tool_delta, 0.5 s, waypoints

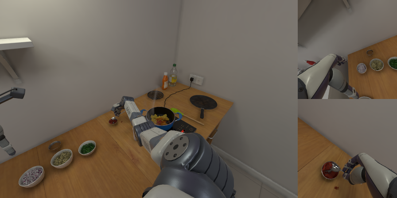R -252 635 743, -12 99 6, -72 -13 69, 2, tips 15 39 125, 24 55 125, 6 55 126, -11 43 57, -22 41 52. L -468 332 244, 0 100 0, 89 0 -45, 96, tips 15 12 123, 21 -106 124, 4 -106 125, -13 -107 122, -28 -104 102. Base. Head -63 33. Camera 1499, 0 55 84, 100 0 0

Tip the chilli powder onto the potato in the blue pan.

R500500500500500500498t500510497i499496498m499494497r500500500l501500500 B500500500
